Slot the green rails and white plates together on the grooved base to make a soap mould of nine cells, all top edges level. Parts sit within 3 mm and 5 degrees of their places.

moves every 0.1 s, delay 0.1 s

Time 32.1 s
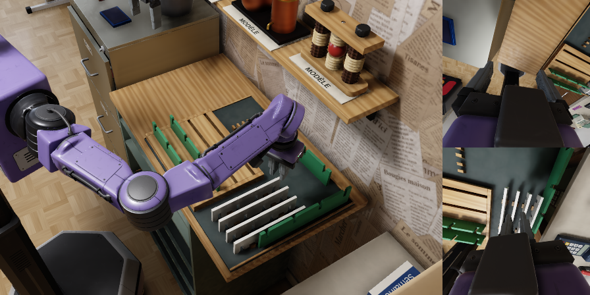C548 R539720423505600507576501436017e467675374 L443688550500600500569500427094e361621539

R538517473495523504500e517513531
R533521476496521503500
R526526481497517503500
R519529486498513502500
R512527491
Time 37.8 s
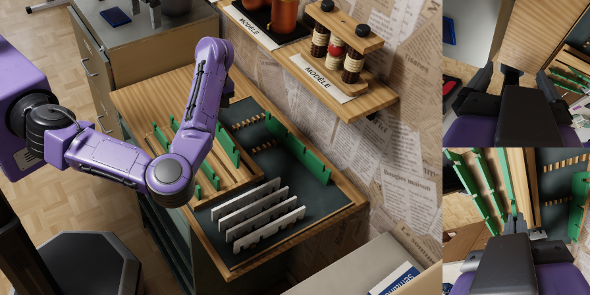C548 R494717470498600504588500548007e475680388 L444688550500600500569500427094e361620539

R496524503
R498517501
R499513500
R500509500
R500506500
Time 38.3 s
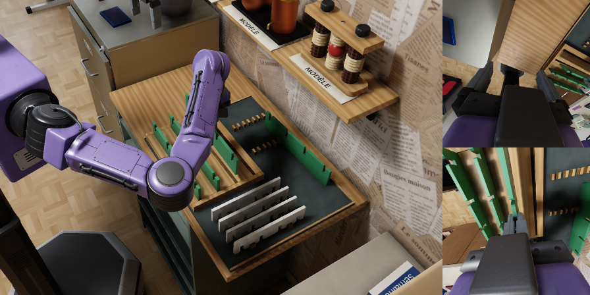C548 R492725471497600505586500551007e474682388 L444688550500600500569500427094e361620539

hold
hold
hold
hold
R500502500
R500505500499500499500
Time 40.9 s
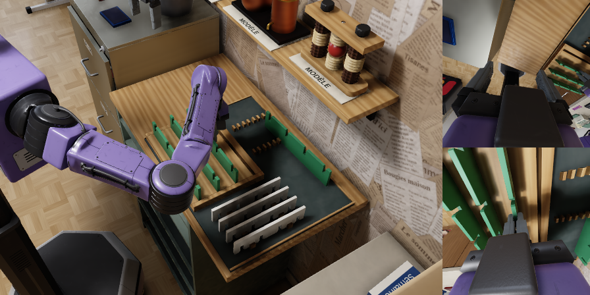C548 R492738471501600500586499550007e474686389 L443688549500600500569500427094e361621539

hold
hold
R500503500499500500517
R500502500
hold
R500497500
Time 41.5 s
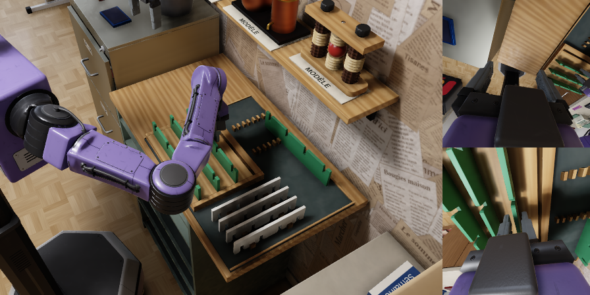C548 R492739471500600499586500550024e474686390 L444688550500600500569500427094e361621539

R499490500
R500483500
R504479500500500499500
R510479500500500497500
R521482501499499493500
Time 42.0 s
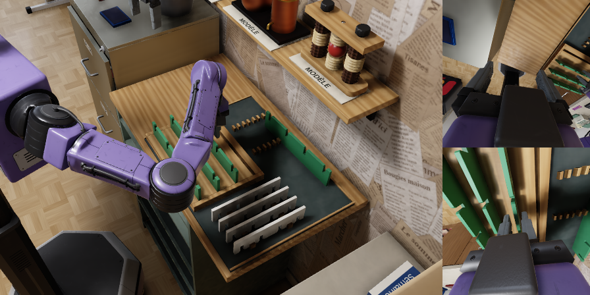C548 R493733471502600499586499550024e475685390 L443688550500600500569500427094e361621539

R533485501498499489500
R548488502498499484500e503504510
R559491502498500481500
R568494503498501477500
R573496502497502475500
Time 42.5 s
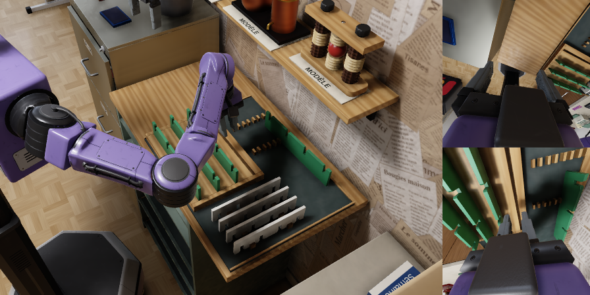C548 R511728472521598497584484551024e476685393 L443688550500600500569500427094e361621539

R576497502497502474500
R575497502498503475500
R571499503498503476500e502510516
R565500502499503477500e502511517
R557502502499503480500
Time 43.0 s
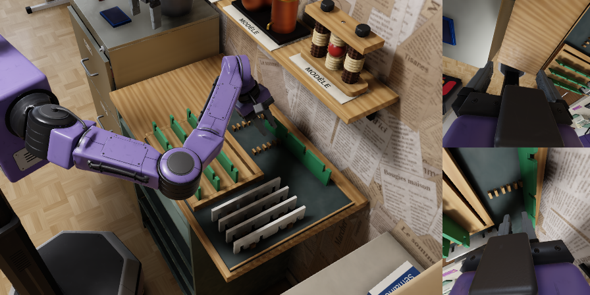C548 R539728472550586492577460549024e478688400 L443688550500600500569500427094e361621539

R549503501500503483500
R539505501500503486500
R530507501500502489500
R520509501500501492500
R511510501
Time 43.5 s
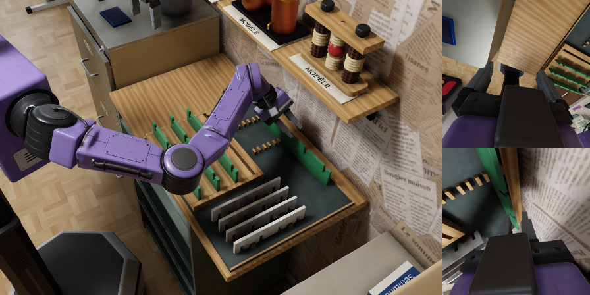C548 R554730472564576489571447547024e478690405 L444688550500600500569500427094e361621539

R505509500
R502507500
hold
hold
hold
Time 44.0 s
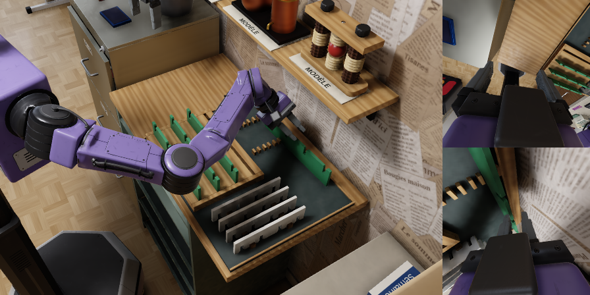C548 R556732472566575489570446547024e478691405 L444688550500600500569500427094e361621539

hold
R499501500499501502500
R499503500497501505500
R499506500495501510500
R500509501493500513500
R500512500491500516500e502503530
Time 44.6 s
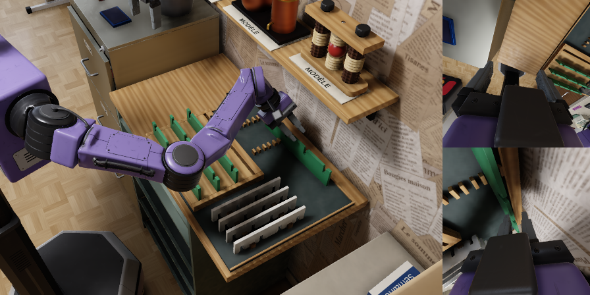C548 R555734472559579485574453548024e479691409 L443688550500600500569500427094e361621539

R500513500489500518500
R500513500489500518500
R499512500489500518500
R499511500490500516500
R499509500491500514500
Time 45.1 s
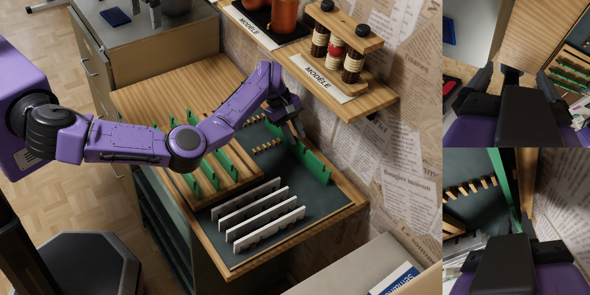C548 R556739472539588474582479553024e479691423 L444688550500600500569500427094e361621539

R500508500493500512500
R499507500494500511500
R500506500495500509500
R499505500495500507500
R499503500496500505500
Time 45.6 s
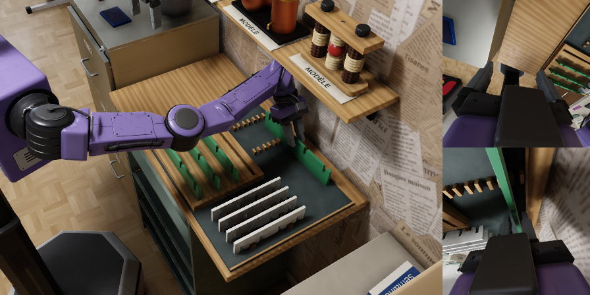C548 R555742472526591466584496554024e477688437 L444688550500600500569500427094e361621539

R499502500
hold
hold
hold
R500500500500500500476
hold
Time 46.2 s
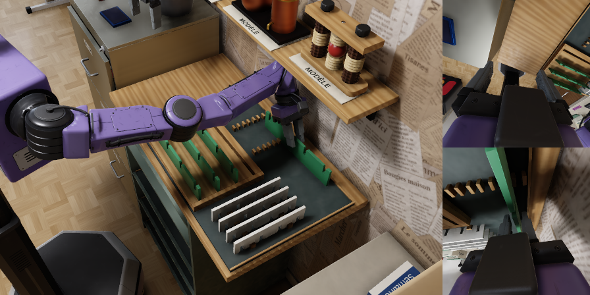C548 R555742472523590464584499554024e476687441 L444688550500600500569500427094e361621539

hold
R500501500
R500500500
R500494500
R500487500
R499484499501500499500
R498485498502500497500
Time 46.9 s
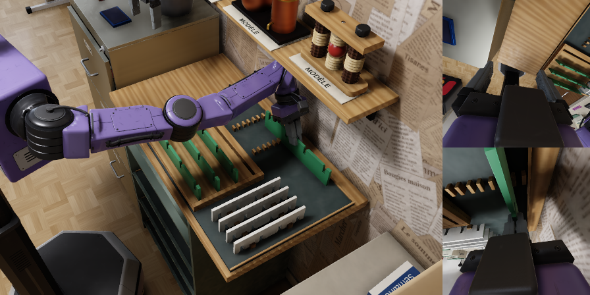C548 R555740472523591464584500554007e476686440 L444688550500600500569500427094e361621539

R495490496504500493500e508512461
R491494494507500489500
R488497492509500485500
R485496491511500483500
R481492492510500484500
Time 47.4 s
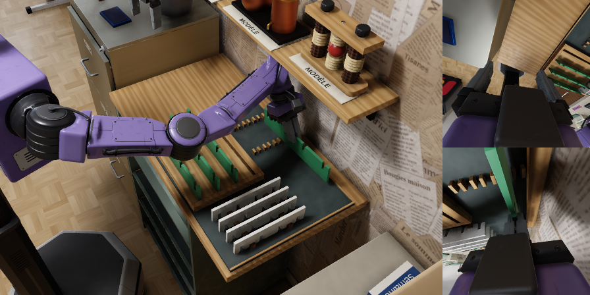C548 R553737471535589471583485554007e479691420 L444688550500600500569500427094e361621539

R477487494509500486500
R475480497506500491500
R473475500504501496500e499496478
R468468504501501502500e500494491
R462464507498501506500
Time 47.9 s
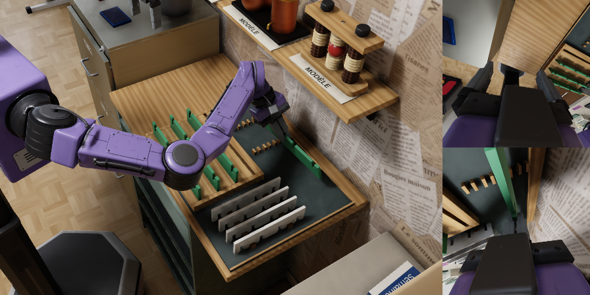C548 R544731469548585479580467551007e478690406 L444688550500600500569500427094e361621539

R451466511495501511500
R441471514494501514500
R436481516493501515500e506473515
R436489516493501515500e506467515
R442497514494502514500e505465514
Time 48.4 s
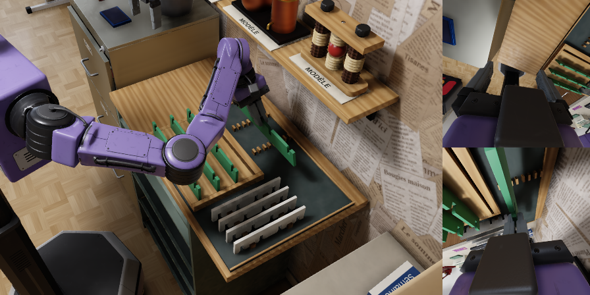C548 R524720474535590474584482551007e480682409 L444688550500600500569500427094e361621539

R449503511495502513500
R459509508496502511500
R469514506497501509500
R481515504
R491515503
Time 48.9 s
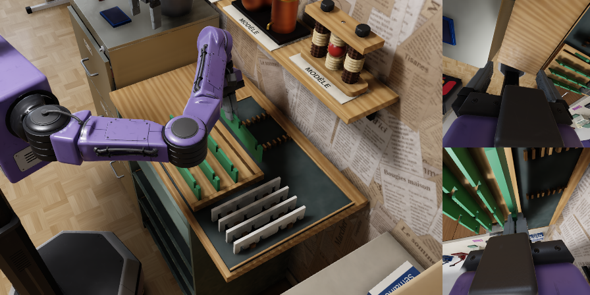C548 R506723478521593468586498550007e481676413 L443688550500600500569500427094e361621539

R497513502
R499511501
R499508500
R499505500
hold
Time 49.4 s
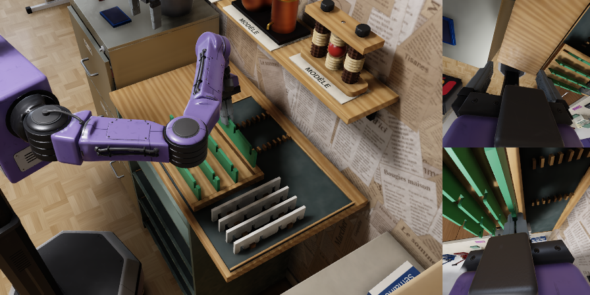C548 R505727479519593468586500550007e481678413 L444688550500600500569500427094e361621539

R500501500
hold
hold
R500502500499500500500
R500505500
R500509500
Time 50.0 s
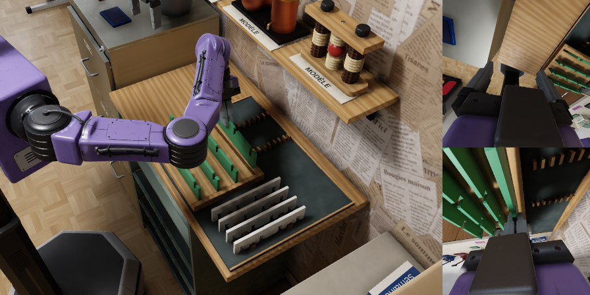C548 R505728479519593468586500550007e481678414 L444688550500600500569500427094e361621539

R500511500
R500512500
R500512500
R499511500
R499511500
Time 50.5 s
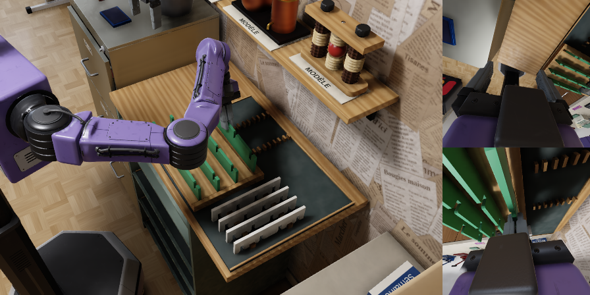C548 R505733479519593467586500550007e481680414 L444688550500600500569500427094e361621539

R500509500e499508501
R501507499
R501506498
R501505497
R501505498499500499500
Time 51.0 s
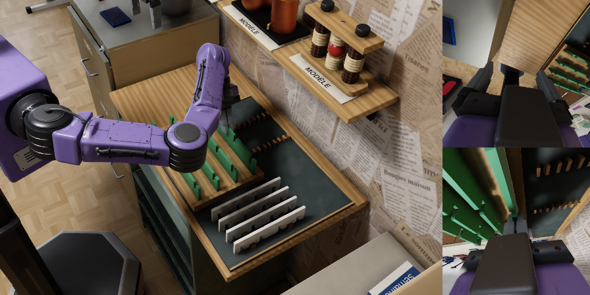C548 R505736478519593467586500550007e480683413 L444688550500600500569500427094e361620539

R500504499498500499500
R500505501497500499500
R499505501497500498500
R499506501497500498500
R499506501
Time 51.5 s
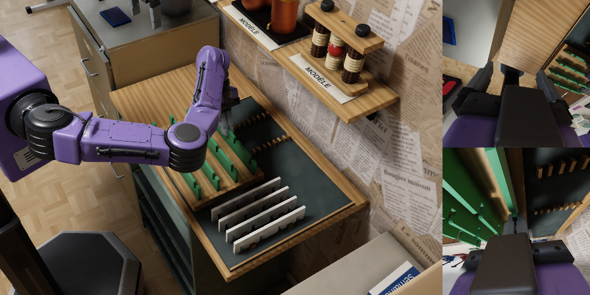C548 R505738478520591465586500550007e480683415 L444688550500600500569500427094e361620539

R499505501498500499500
R499504501
hold
hold
R500504500
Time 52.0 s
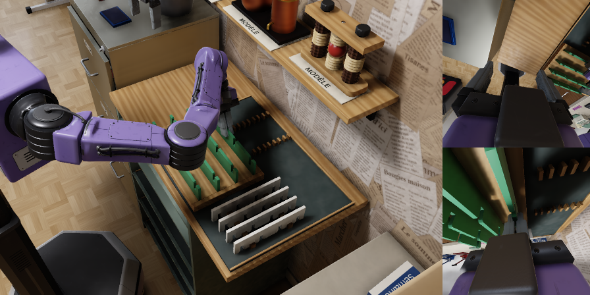C548 R505739479522590463586500550007e480683416 L443688549500600500569500427094e361620539

hold
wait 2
R500503500499500500516
hold
R500501500
R500497500
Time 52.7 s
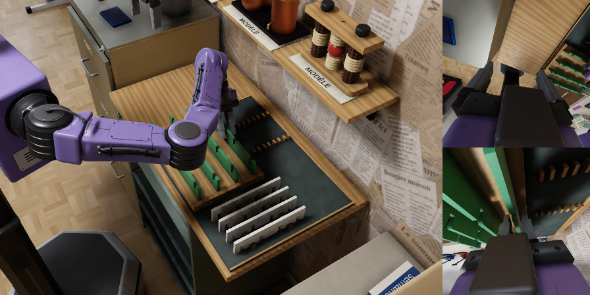C548 R505740479521590462586500550023e480684417 L444688550500600500569500427094e361621539

R499489500
R500481499
R500474498501502500500
R501470495501504501500e501486493
R502471489503510502500
